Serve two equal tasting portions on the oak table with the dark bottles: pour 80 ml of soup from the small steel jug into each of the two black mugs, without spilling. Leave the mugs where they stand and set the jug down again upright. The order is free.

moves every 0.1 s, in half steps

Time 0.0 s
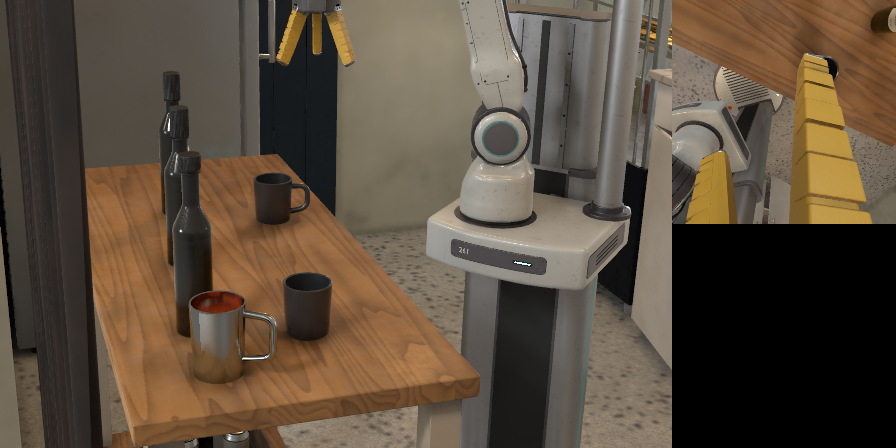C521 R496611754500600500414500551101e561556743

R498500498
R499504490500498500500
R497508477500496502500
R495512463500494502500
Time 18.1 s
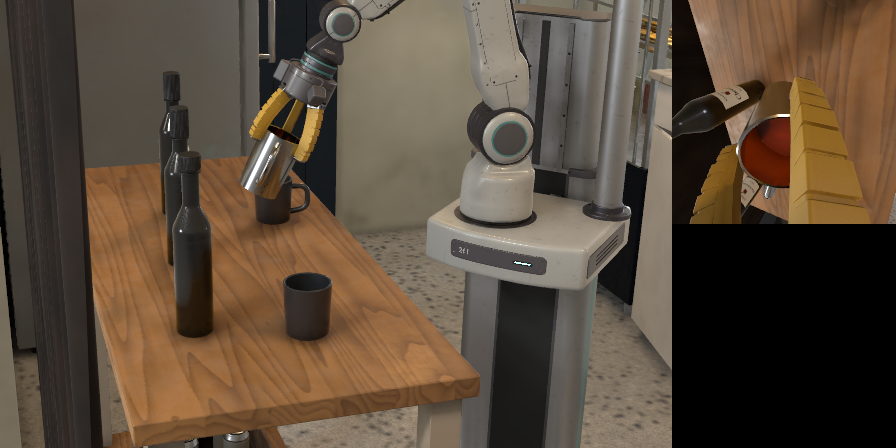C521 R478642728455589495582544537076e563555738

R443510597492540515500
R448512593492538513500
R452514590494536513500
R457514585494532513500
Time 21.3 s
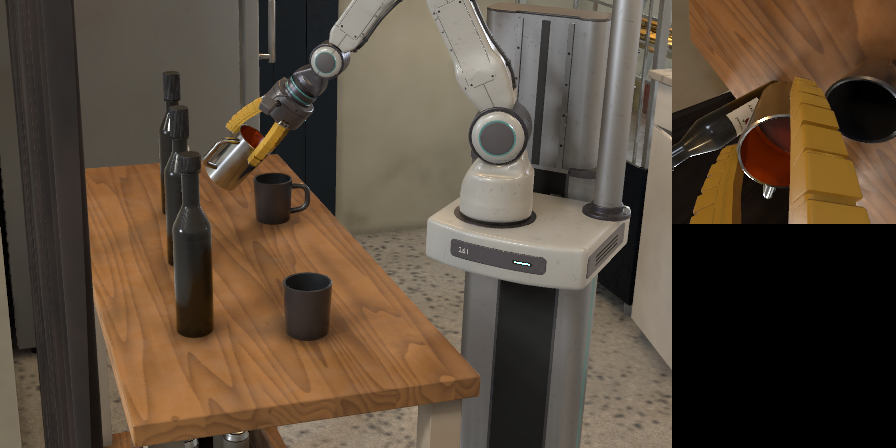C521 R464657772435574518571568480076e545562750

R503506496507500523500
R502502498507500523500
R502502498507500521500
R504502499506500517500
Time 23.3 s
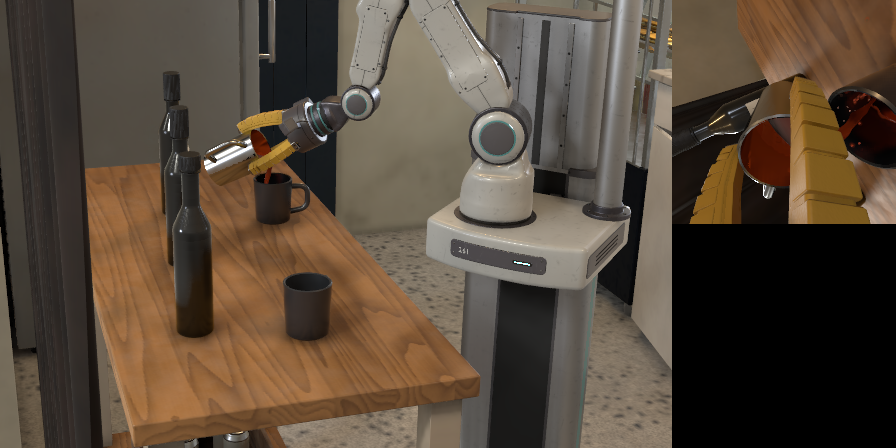C521 R465659771415548523546588487076e537566752

R500500498503500505500
R502500498501500504500
R502498498501500504500
R500498498501500504500
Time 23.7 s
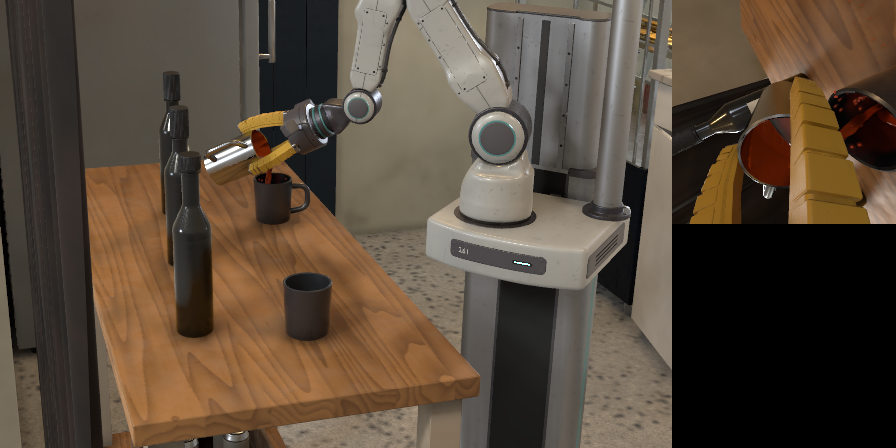C521 R465659772414545523544589488076e536567752

R500498498501500504500
R501498496501500504500
R501498496501500504500
R500498498
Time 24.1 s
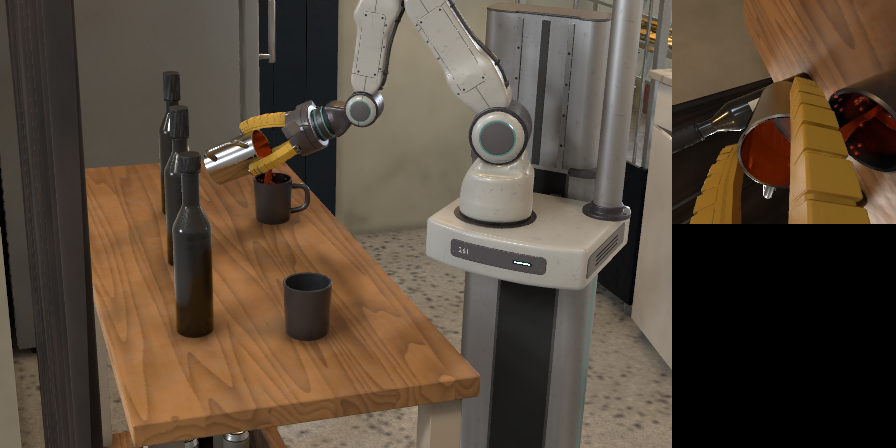C521 R465659771413544524542590489076e534568753

R500500498500500498500
R498500500499500494500
R496496499496500487500
R496494499493500481500
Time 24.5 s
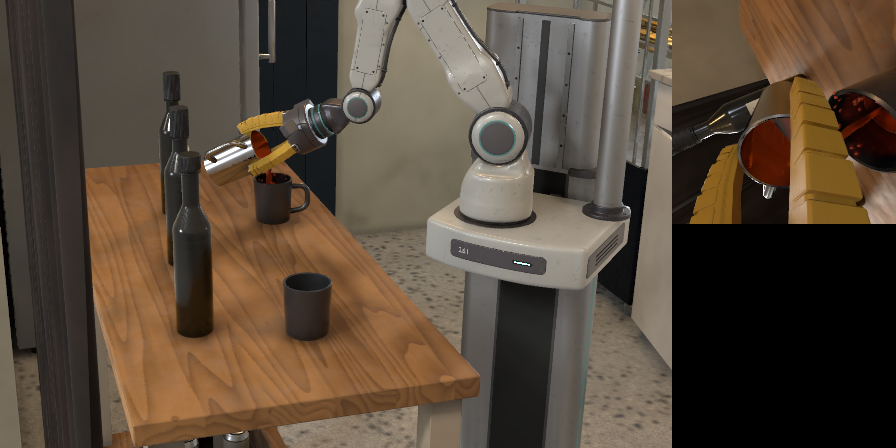C521 R465659772416548523547587487076e537567752

R494492499493500477500
R496494499494500475500
R496492497495500479500
R498492498494500483500
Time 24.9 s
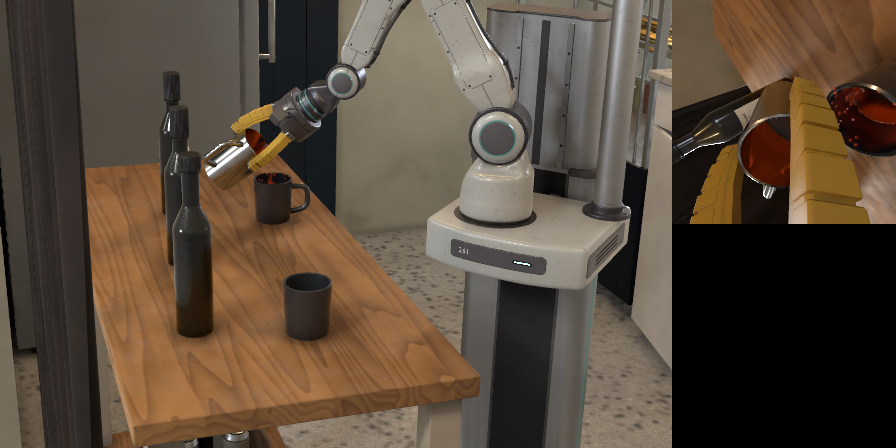C521 R464658772426564520562577483076e543563750

R498494498496500487500
R498496498499500494500
R498498498500500498500
hold
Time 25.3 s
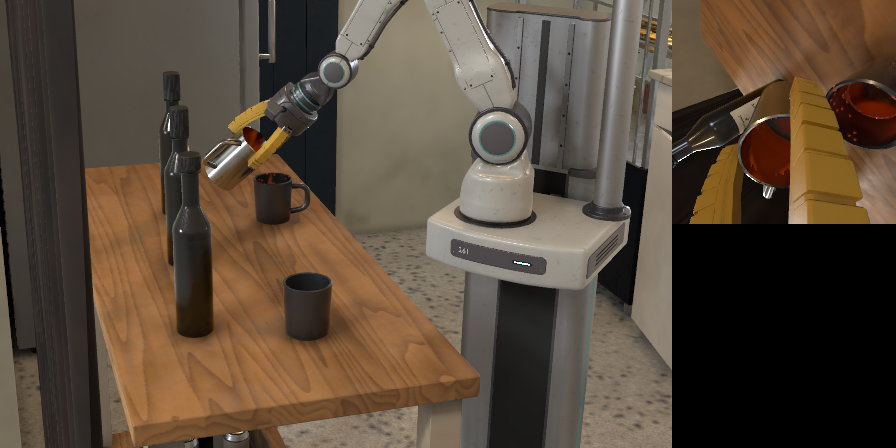C521 R464657772431570519567572482076e545562750

hold
R500498498
hold
hold
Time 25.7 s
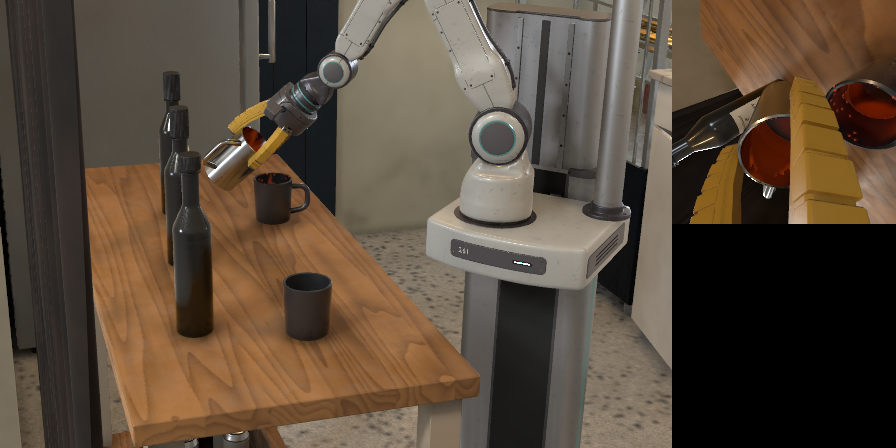C521 R464657772431570519567572482076e545562750

hold
R500498498500500500500
hold
hold
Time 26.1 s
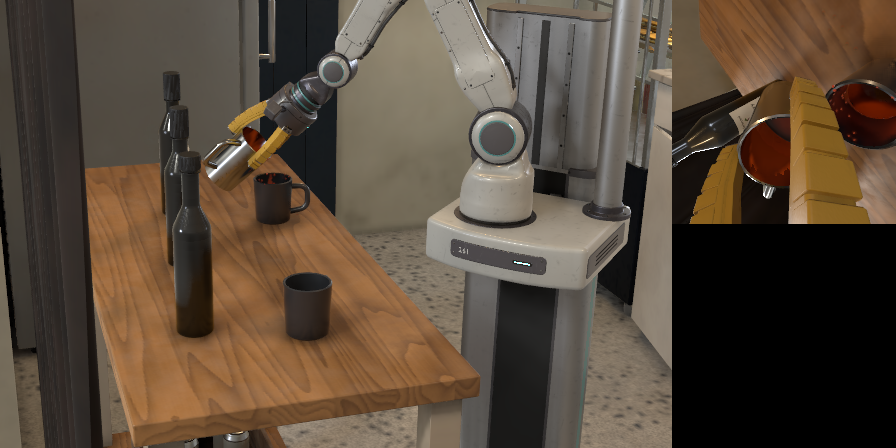C521 R464658772431570519567571481076e545562750

R498486488501498504500
R496476475501494504500
R498470461501490504500
R499470451501488504500
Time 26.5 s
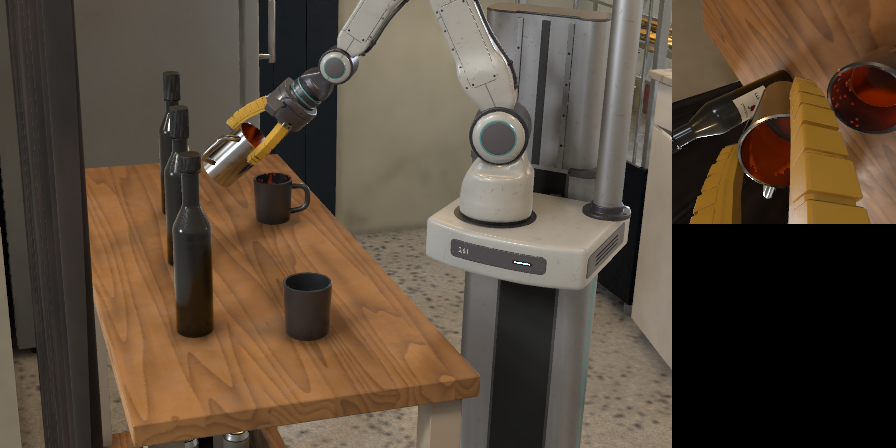C521 R463655769430569517567573484076e548561748

R505472442501486504500
R510476435501486504500
R513478425499484504500
R516478418500482502500
